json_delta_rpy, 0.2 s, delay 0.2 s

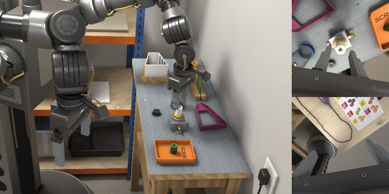R 452 -451 292, 0 0 -100, 0 -100 0, 110. L 572 102 105, 4 -2 -100, -28 -96 1, 40. Base. Camera 829 -1091 926, -26 79 -55, 93 35 7

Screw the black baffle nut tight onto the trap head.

{"left": {"position": {"x": -37.1, "y": 15.6, "z": -23.5}, "rotation": {"roll": 0.1, "pitch": 0.5, "yaw": -5.9}, "grip": 0.42}}
